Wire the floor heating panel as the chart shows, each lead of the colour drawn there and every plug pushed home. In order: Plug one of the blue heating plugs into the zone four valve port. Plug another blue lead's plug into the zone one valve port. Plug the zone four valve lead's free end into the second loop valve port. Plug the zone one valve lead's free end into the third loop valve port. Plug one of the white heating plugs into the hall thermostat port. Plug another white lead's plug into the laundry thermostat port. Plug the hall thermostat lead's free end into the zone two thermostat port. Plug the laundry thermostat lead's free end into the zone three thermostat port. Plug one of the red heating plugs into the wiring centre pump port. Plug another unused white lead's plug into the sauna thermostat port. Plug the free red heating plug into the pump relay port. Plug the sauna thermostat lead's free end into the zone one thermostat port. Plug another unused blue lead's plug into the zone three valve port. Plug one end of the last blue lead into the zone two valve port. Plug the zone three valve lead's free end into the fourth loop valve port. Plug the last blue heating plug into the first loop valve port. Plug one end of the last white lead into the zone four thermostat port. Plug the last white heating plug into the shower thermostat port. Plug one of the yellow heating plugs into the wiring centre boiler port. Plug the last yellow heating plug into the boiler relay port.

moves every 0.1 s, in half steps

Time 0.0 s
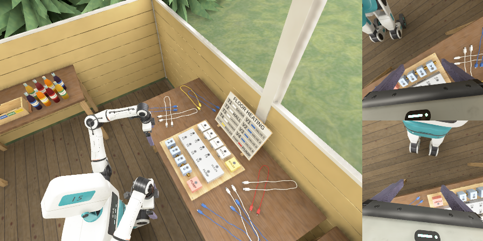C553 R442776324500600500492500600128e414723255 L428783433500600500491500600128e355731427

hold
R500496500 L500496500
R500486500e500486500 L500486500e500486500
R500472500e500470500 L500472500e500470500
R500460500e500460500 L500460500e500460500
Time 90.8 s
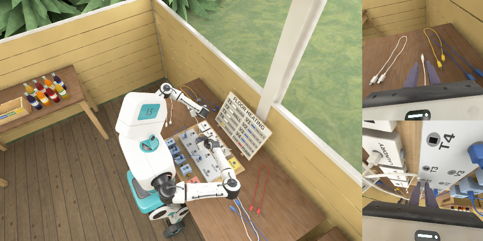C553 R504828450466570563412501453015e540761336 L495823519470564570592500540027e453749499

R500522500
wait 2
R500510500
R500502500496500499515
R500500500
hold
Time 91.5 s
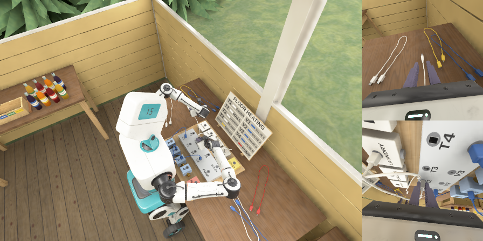C553 R504828450466570563412500453015e540760336 L495824520470564570592500540027e453749499

hold
hold
R500498500
R501498498 L499502502
R503490495 L495508512
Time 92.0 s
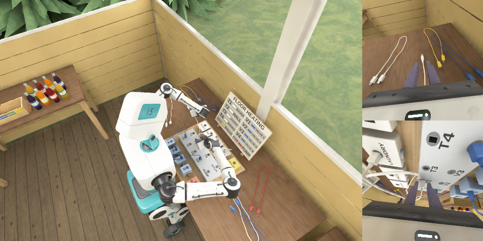C553 R504828449467571562412500453030e540760336 L495823520470564570592500540027e453749499

R506480490 L488518526
R510460481 L479534547
R513440472 L473546563
R518418466 L471548563e473514517
R523406461 L477548554
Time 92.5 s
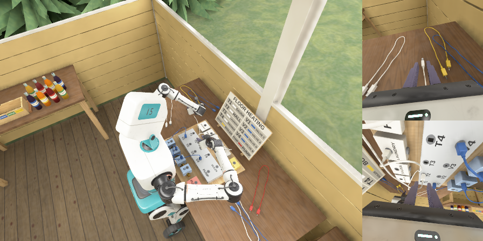C553 R507814443467571562412500453030e540753328 L489833533469564570592500540027e447753503

R530412449498500499500 L485542537
R540426438493500496500 L490536519
R553448424488500495500 L496524509
R564468411486498493500 L499516504500500500473
R572482403484498494500
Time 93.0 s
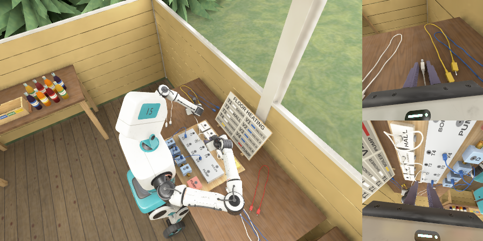C553 R520796425470577557412501453030e538744311 L487842539469564570592500540027e446757504

R575488400482500492500
R575488400481500490500
R575488400483500490500
R577488399483500492500
R577490398482500492500
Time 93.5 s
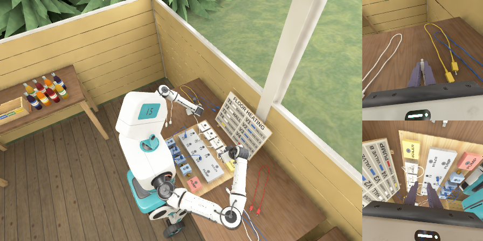C553 R541792397477586545412501453030e532742296 L487842538469564570592500540012e446757504

R577490398481500490500
R577488399481500490500e487486481
R579488399481500490500e488484485
R577490399481500490500
R569492408483500492500
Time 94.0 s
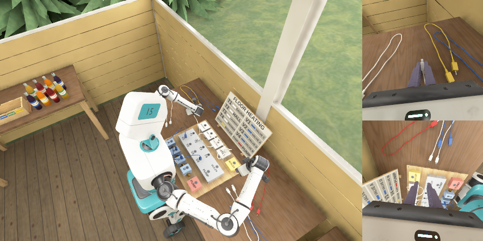C553 R562788369484594530412500453030e528739290 L487842538469564570592500540012e446757504

R559492423486502493500
R544494445488502495500
R526498466491500496500
R514500484
R505500495
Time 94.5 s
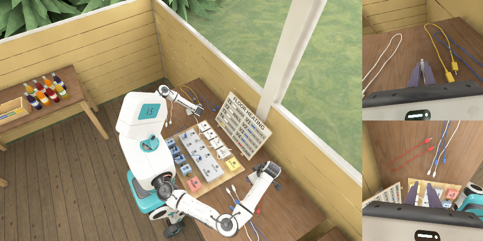C553 R572786356488597522412500453030e528739290 L487842538469564570592500540012e446757504

hold
hold
hold
L500502500500500500510
hold
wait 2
